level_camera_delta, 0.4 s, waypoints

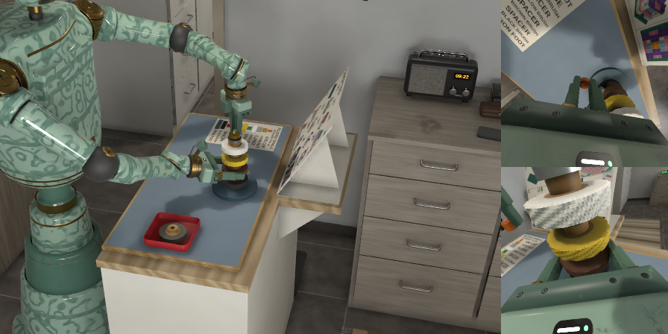R -32 1162 1752, 92 25 31, 32 -2 -95, 77. L -35 1093 1868, 0 100 1, 53 1 -85, 17. Base. Camera 1245, 1 55 83, 100 -1 0

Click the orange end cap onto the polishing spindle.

R500500500500502500490 L500424431500471500483 B500501500
